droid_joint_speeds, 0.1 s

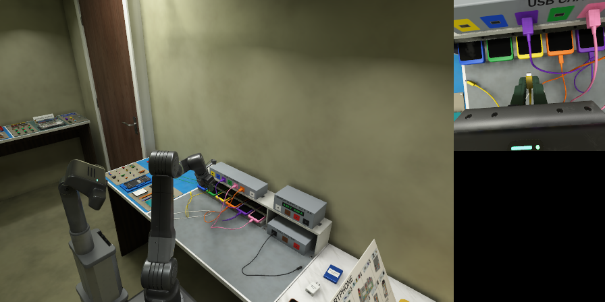R joints -39 30 81 -19 52 50, 576 265 140, 40 -1 -92, -2 -100 0, 11. Torso joints 324. Base. Camera -330 -733 1013, 65 63 -43, 70 -72 1

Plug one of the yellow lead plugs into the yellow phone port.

[0.08, 0.29, 0.26, -0.15, -0.54, 0.13, 1.00, 0.000, 0.000, 0.000, 0.00]
